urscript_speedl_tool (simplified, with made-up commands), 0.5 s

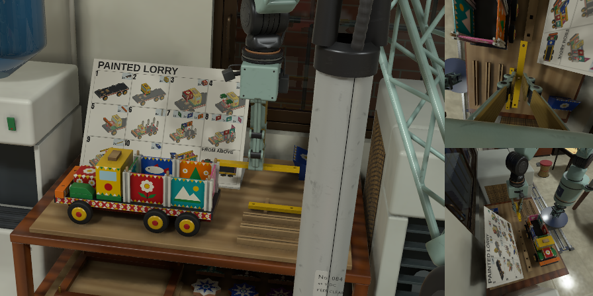R 106 622 1383, 1 100 0, 15 0 99, 17. Camera 756, 2 40 92, 100 -4 0

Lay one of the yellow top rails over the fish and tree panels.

speedl(in_tool([0.196, -0.051, -0.097, 0.00, 0.00, 0.00]), a=5)
rq_move(242)
